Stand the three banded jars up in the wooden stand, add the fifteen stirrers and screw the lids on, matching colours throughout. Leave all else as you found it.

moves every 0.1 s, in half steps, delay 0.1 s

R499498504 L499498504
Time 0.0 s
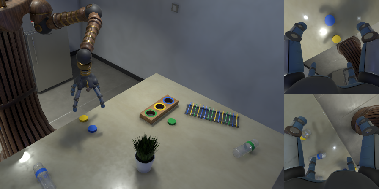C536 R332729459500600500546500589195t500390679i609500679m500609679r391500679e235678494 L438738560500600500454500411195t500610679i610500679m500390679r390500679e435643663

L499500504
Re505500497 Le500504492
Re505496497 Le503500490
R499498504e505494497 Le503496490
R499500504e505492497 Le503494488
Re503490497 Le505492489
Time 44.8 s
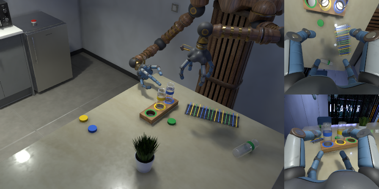C536 R538748639554500416440570461097t500442679i559500679m500558679r441499679e557747786 L599702573500600500491500600137t500583679i574500679m500426679r426500679e703631569

L573548449501548498500t500491500i488500500m500512500r512500500
L575548450500548500500t500491500i489500500m500511500r511500500e562538494
L575546450500548500500t500491500i495500500m500505500r505500500
L573544451498548499500t500490500i496500500m500504500r504500500
L571546450498550499500t500494500i499500500m500501500r501500500e560538501
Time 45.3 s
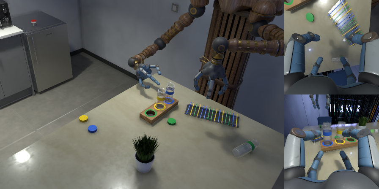C536 R538748639554500416440570461097t500442679i559500679m500558679r441499679e557747786 L617714560500600500533500594113t500569679i563500679m500437679r437500679e722641568

L571548449500550500500t500495499i489500498m500511498r511500498e555534504
L571548450500548500500t500498500i499500500m500501500r501500500e556534507
L571546450498548499500t500496499i497500499m500503499r503500499e554534508
L573546451498550499500t500497501i504500501m500496501r496500501e547530510
R501500502e495504495 L573548451500550500500t500498500m500497500e544528512
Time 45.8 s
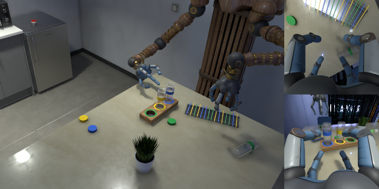C536 R539748639554500416440570461097t500442679i559500679m500558679r441499679e557747786 L637728546500600500573500569102t500563679i559500678m500441678r441500678e739650570

L571546450500548500500t500499500
L571544449498548499500
L573548451498550499500i501500500e536528512
L571546450498550499500e534520513
L571546450498548499500e528522512
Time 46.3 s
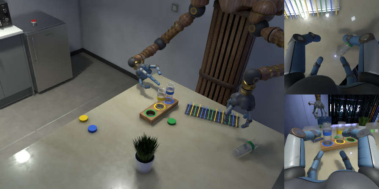C536 R539748639554500416440570461097t500442679i559500679m500558679r441499679e557747786 L656741531500600501596500528104t500562679i561500679m500438679r439500679e751658574

L569546452498548499500e524526511
L569544452498548499500e520524509
L563540457498544499500
L553532464498536499500
L539524477498526499500
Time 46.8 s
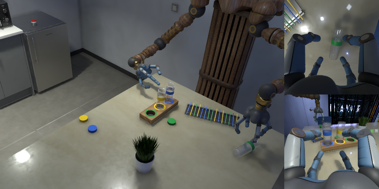C536 R539748639554500416440570461097t500442679i559500679m500558679r441499679e557747786 L674753518500600501599500486104t500562679i561500679m500438679r439500679e758664577

L524512488498516499500
L509504496498508499500
hold
hold
hold
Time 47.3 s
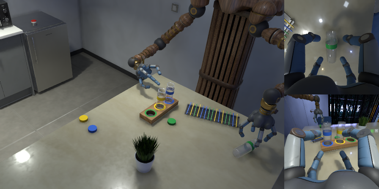C536 R539748639554500416440570461097t500442679i559500679m500558679r441499679e557747786 L677755516500600500598500478104t500562679i561500679m500438679r439500679e760666578

hold
hold
R499500504
R497500503 L497496503
hold
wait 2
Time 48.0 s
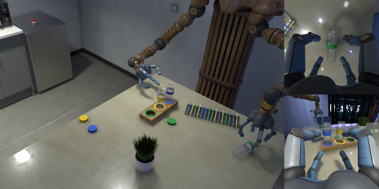C536 R538748639554500416440570461097t500442679i559500679m500558679r441499679e557747786 L676755516500600500598500479104t500562679i561500679m500438679r439500679e759665578

L501514504
L501534502e485518494
L499556502500498500500e485528496
L499566502t500497500i497500500m500503500r503500500e483534495
L501558504t500492500i491500500m500508500r509500500
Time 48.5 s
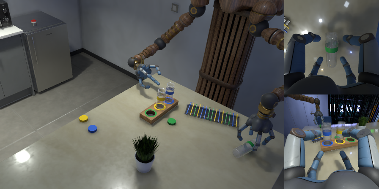C536 R538748638554500416440570461097t500442679i559500679m500558679r441499679e557747786 L676768516500600501598500479101t500560679i560500679m500440679r440500679e758671578

L501536504t500496500i497500499m500503500r503500499
L501514502t500494499i491500498m500509499r509500498
Lt500498500i497500500m500502500r503500500
Lt500496500i496500500m500504500r504500500
Lt500494501i495500501m500506501r505500501
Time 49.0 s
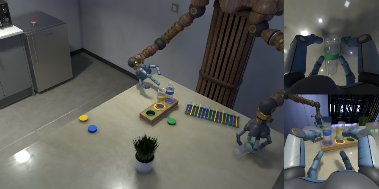C536 R538748639554500416440570461097t500442679i559500679m500558679r441499679e557747786 L677772516500600500598500479087t500553678i553500678m500446678r448500678e757674578

Lt500489500i489500500m500511500r511500500
Lt500488500i489500500m500499500r499500500
Lt500494500i495500500m499503499r503499499
Lt500494497i490500496m498515495r514498495
Lt500488494i480502491m499529490r527499490
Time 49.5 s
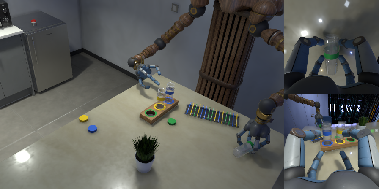C536 R538748639554500416440570461097t500442679i559500679m500558679r441499679e557747786 L677772516500600500598500479072t500543678i543499678m502452678r452502678e757674578

Lt500483492i474502488m499533487r531498488
Lm496528489
Li476504489m493524490r526493490
Li476505490m492523491r524491491
hold
Li477506490m491523491r524490491
L499488502
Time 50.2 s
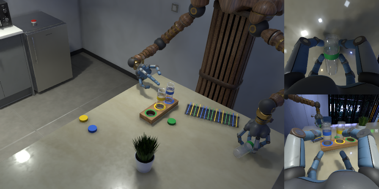C536 R538748639554500416440570461097t500442679i559500679m500558679r441499679e557747786 L677772516500600500598500479065t500542677i542497677m505457677r456505677e757674578

L499476504i477507490m490524491r525489490
L492458506503496503500
L480442511507488506500i477509490r525488490
L464432517511480511500e491482494
L447428521516474517500e482486489
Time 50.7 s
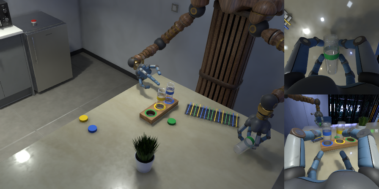C536 R538748639554500416440570461097t500442679i559500679m500558679r441499679e557747786 L671758519493600506599508491065t500541677i542497677m505456677r456505677e758670578

L433434526520468518500i477510490m489524490r525487490e478500490
L421446531524464519500e470514488
L415454533526462519500i477511490m488524490e466518487
L412458535528462520500e470518490
L412464537530464518500i477512490m487524490r525486490e467526491
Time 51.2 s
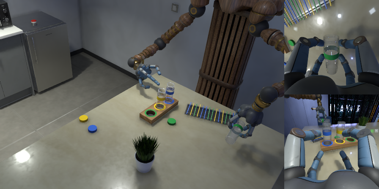C536 R538748638554500416440570461097t500442679i559500679m500558679r441499679e557747786 L650745526474594521595521525066t500541677i542498677m505456677r456505677e752672575

L409470538531466516500e459532489
L407474538533466517500i477513490m486524490r526485489e459536491
L407474540535468515500e455532490
L407478538536468514500e455534492
L405480539536470512500e453540496
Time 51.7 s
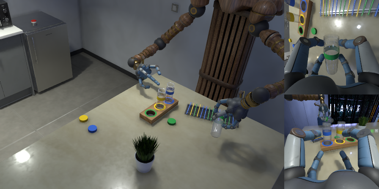C536 R538748639554500416440570461097t500442679i559500679m500558679r441499679e557747786 L621738538451578538576517563066t500541677i542498677m505456677r456504677e741680573

L407482538538472512500i477514490m485524490r526484489e448540494
L407484540539472510500e447542496
L405488539541474509500i477515490m484524490r525483489e444544500
L405490539541476509500e443546504
L405490537543476509500e439546505
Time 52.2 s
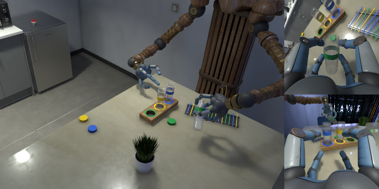C536 R538748639554500416440570461097t500442679i559500679m500558679r441499679e557747786 L597734547436559550559496581066t500542677i542498677m505456677r456504678e728690572

L405492539544478507500e436548508
L404494541544482505500i477516489m483525489r526482488e429548510
L404498541546482506500e427546512
L404500541546484506500e423548517
L405500539546486506500t501485493m482524489r526481488e418548522
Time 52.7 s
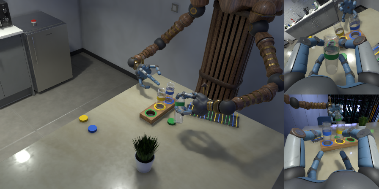C536 R538748639554500416440570461097t500442679i559500679m500558679r441499679e557747786 L569732557425532558546462581066t500542677i542499677m505456677r456504677e710702575

L405506539547488504500
L407510540547490504500e401558538
L416512536543494503500t501485494i478516490m481525489e403558547
L430514531536496503500e411548547
L453512523526496503500
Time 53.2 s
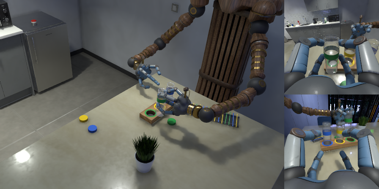C536 R538748639554500416440570461097t500442679i559500679m500558679r441499679e557747786 L545733567420505560542433561066t500542677i542499677m505456677r456504677e686716585

R503498503 L473508516516496502500
L490502506508498502500
hold
L504498501
hold
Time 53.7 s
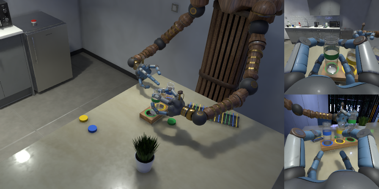C536 R538748639554500416440570461097t500442679i559500679m500558679r441499679e557747786 L541735569420500560542429556066t500542677i542499677m505456677r456504678e681718588

hold
hold
L504496499
hold
hold
L504498501
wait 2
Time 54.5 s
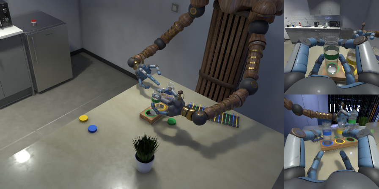C536 R538748639554500416440570461097t500442679i559500679m500558679r441499679e557747786 L541735568420500560542429557066t500542677i542499677m505456677r456504677e681718587

L496500509498500499500
L487502517497500497500
L481508524497500497500
L479514525497500497500t501485494i477516489m480525489
L485524519497498497500
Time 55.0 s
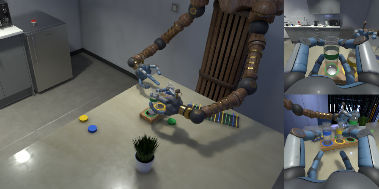C536 R538748639554500416440570461097t500442679i559500679m500558679r441499679e557747786 L537737572420503560541430558066t500542677i542499677m504456677r456504678e679718588

L496532509
L501536502
L503536503
L503530503
L504520501e479492501
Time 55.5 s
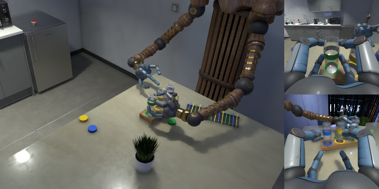C536 R538748639554500416440570461097t500442679i559500679m500558679r441499679e557747786 L536747573419504559540430559066t500542677i542499677m504456678r456504678e676721592

Le482488497
hold
L504498501
hold
Lt501489496i481508492m489521492r521490492
Lt500496499i494504498m496507498r507496498
Lt500501500i501500500m500499500r499500500
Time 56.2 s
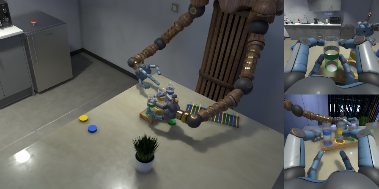C536 R538748639554500416440570461097t500442679i559500679m500558679r441499679e557747786 L536748573419504559540430559066t500542677i542498677m505456678r456504678e676720591

Lt500501500r499499500
Lt500502500i501501500m499498500r498499500
Lt500502500i502501500m499498500r498498500
Lt500506500i507502500m498494500r494498500
Lt500514501i515503501m496487501r486496501
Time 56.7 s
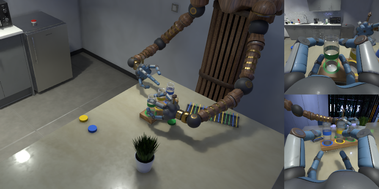C536 R538748639554500416440570461097t500442679i559500679m500558679r441499679e557747786 L536748573419504559540430559075t500546678i546498677m505452678r452504678e676720591

Lt500513501i513502501m496488501r487496501
Lt500508501i508501501m497493501r493497501
hold
hold
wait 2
L512498495
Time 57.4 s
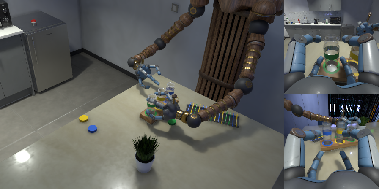C536 R538748639554500416440570461097t500442679i559500679m500558679r441499679e557747786 L536748573419504559540430559098t500559679i558500679m500441679r441500679e676720591

L522498487
L537496479498502499500
L546496473495504503500t500497500i498500500m500503500r503500500
L550496474486506505500t500492500i492500500m500509500r509500500
L545496485478510507500t500488500i488500500m500512500r512500500
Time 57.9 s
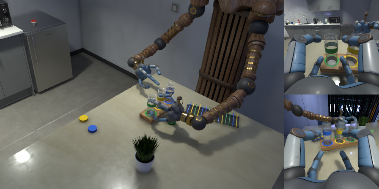C536 R538748639554500416440570461097t500442679i559500679m500558679r441499679e557747786 L545748568421506560542433562092t500555679i556500679m500444679r444500679e680719589

L536494497468514512500t500488500i488500500m500512500r512500500
L527496507461518515500t500488500i488500500m500513500r513500500
L524494512459520516500t500488500i488500500m500513500r513500500e488472482
L523494514458522518500t500488500i488500500m500513500r513500500e488468482
L523496514458524518500t500488500i488500500m500513500r513500500
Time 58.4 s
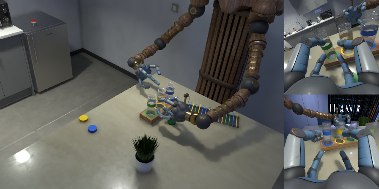C536 R538748639554500416440570461097t500442679i559500679m500558679r441499679e557747786 L553748569431520569563469572049t500534679i536500679m500465679r465500679e682715585

L523496514460526518500t500488500i488500500m500513500r513500500
L521496516462526519500t500489500i488500500m500513500r513500500
L521496516462526519500t500495500i494500500m500507499r507500499
L523498514464528519500t500496500i494500500m500505499r505500499
L525498515466530520500t500497499i496500498m500505498r505500498
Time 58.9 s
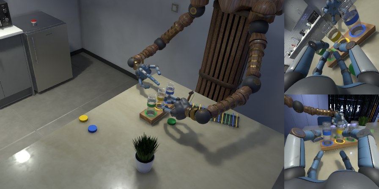C536 R538748639554500416440570461097t500442679i559500679m500558679r441499679e557747786 L558748573442533575580503560024t500522679i524500679m500478679r478500679e682710583

L523500516465530522500t500494497i492500496m500509496r509500496e486476490
L523498516465530522500t500499500i498500500m499500500r501500500
L523498516467532522500t500501501r498500501
L523500516469532523500m500496502r496500502
L522500518469534523500
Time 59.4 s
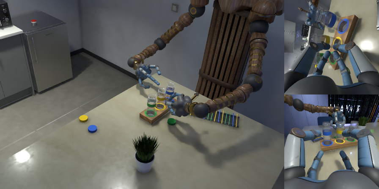C536 R538748639554500416440570461097t500442679i559500679m500558679r441499679e557747786 L564749577456546577588537529019t500520679i520500679m500480678r481500678e682706581

L525502517470534521500
L525502517472534521500e498484493
L525502517473534524500e500486492
L525502517473534524500e502490494
L525502517473536524500e501492498
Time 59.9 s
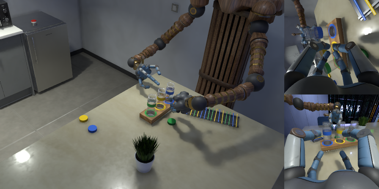C536 R538748639554500416440570461097t500442679i559500679m500558679r441499679e557747786 L570750581469559574580558488020t500520679i520500679m500480679r480500679e685704579

L524502519473536524500e501492496
L524504519474536522500
L525504517475536522500
L525504517475538522500
L525506517475538522500
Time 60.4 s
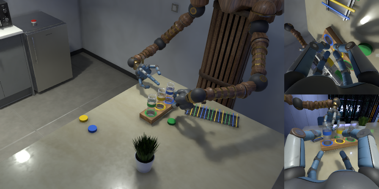C536 R538748639554500416440570461097t500442679i559500679m500558679r441499679e557747786 L577752585479571567555566448020t500520679i520500679m500480679r480500679e689704578

L525506517475538522500e512494495
L525506517476538521500e514490493
L524504519476538521500
L524506519476540521500
L523506516476540519500
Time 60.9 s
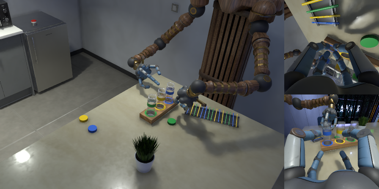C536 R538748639554500416440570461097t500442679i559500679m500558679r441499679e557747786 L583755589486582556516557420020t500520679i520500679m500480679r480500679e694703577

L523508516477540517500
L523508516475540516500e508490494
L521508516476542514500e508486494
L521508516476542514500e506488493
L520508518476542512500e507490496
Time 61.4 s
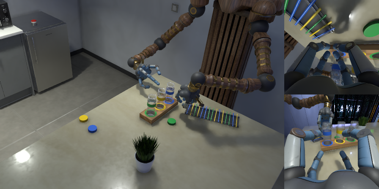C536 R538748639554500416440570461097t500442679i559500679m500558679r441499679e557747786 L589758593492592538471534411020t500520679i520500679m500480679r480500679e698701575

L521510516477542510500e505490495
L521510516477544508500e503486495
L521512516477544508500e502486494
L519512515478544507500e500484494
L519512515478544505500e498484493
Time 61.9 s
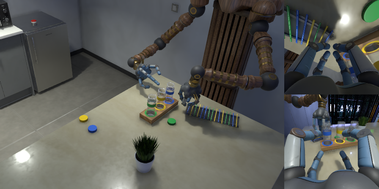C536 R538748639554500416440570461097t500442679i559500679m500558679r441499679e557747786 L594761596496598521437514423020t500520679i520500679m500480679r480500679e701698574

L517512515479544503500e491482494
L517514513479544501500e489480493
L515512512482540499500
L513510512484534500500
L511506507487524501500
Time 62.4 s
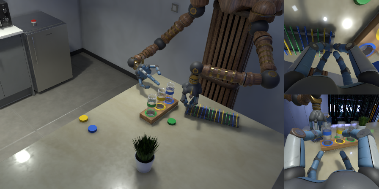C536 R538748639554500416440570461097t500442679i559500679m500558679r441499679e557747786 L597765599500600503412501452020t500520679i520500679m500480679r480500679e699693572

L507504504494516500500
hold
hold
L502498501500500500500
hold
L504500501
